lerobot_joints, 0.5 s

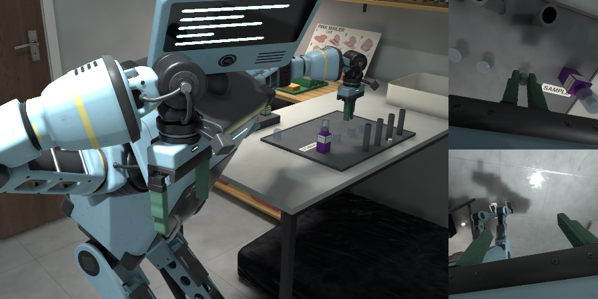R joints 52 113 18 131 134 -103 45, 268 -360 338, 0 0 -100, 0 -100 0, 110. L joints 119 99 -87 55 -91 91 -62, 247 823 116, 0 0 -100, -31 -95 0, 15. Torso joints 365. Base. Camera 644 -943 736, -42 82 -40, 89 46 0
{"right_j1.pos": 52.0, "right_j2.pos": 113.2, "right_j3.pos": 17.9, "right_j4.pos": 130.8, "right_j5.pos": 134.3, "right_j6.pos": -103.1, "right_j7.pos": 45.4, "right_grip.pos": 100, "left_j1.pos": 118.8, "left_j2.pos": 99.0, "left_j3.pos": -87.3, "left_j4.pos": 54.5, "left_j5.pos": -90.8, "left_j6.pos": 91.1, "left_j7.pos": -62.3, "left_grip.pos": 13, "t1.pos": 364.9, "forward.pos": 0.0, "left.pos": 0.0, "turn_left.pos": 0.0}

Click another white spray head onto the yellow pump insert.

{"right_j1.pos": 52.1, "right_j2.pos": 113.5, "right_j3.pos": 18.2, "right_j4.pos": 130.5, "right_j5.pos": 134.6, "right_j6.pos": -103.2, "right_j7.pos": 45.2, "right_grip.pos": 100, "left_j1.pos": 120.0, "left_j2.pos": 109.0, "left_j3.pos": -74.5, "left_j4.pos": 61.9, "left_j5.pos": -97.4, "left_j6.pos": 103.6, "left_j7.pos": -65.9, "left_grip.pos": 7, "t1.pos": 362.6, "forward.pos": -0.1, "left.pos": 0.0, "turn_left.pos": 0.0}
